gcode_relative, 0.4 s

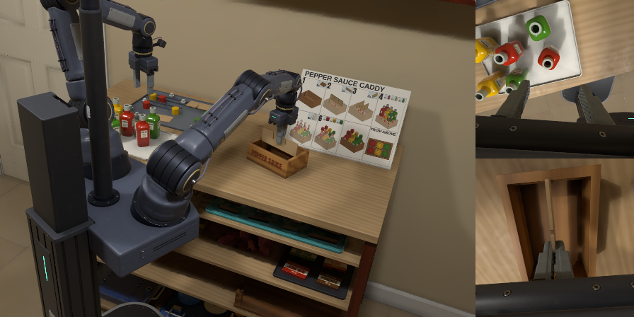R 662 -60 101, -1 1 -100, 100 6 0, 3. L 348 332 242, 0 0 -100, 1 -100 0, 66. Base. Camera -635 -1073 962, 63 59 -50, 71 -70 7

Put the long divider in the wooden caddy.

T1 G91 G1 X-0.1 Y0.7 Z-30.2 A-0.7 B-0.3 C0.5 S0.3
